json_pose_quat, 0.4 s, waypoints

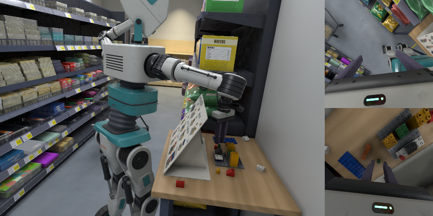R 341 -380 45, 0 0 -100, -100 5 0, 34. L 270 279 409, 0 0 -100, 0 -100 0, 128. Base. Camera -581 -958 520, 63 72 -29, 76 -65 5
{"right": {"position": [0.341, -0.380, 0.045], "rotation": [0.001, 0.688, -0.726, 0.000], "gripper": 0.034}, "left": {"position": [0.270, 0.279, 0.409], "rotation": [0.000, 1.000, 0.001, -0.002], "gripper": 0.128}, "base": [0.000, 0.000, 0.000]}

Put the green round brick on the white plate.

{"right": {"position": [0.342, -0.382, 0.024], "rotation": [0.001, 0.689, -0.725, -0.001]}}
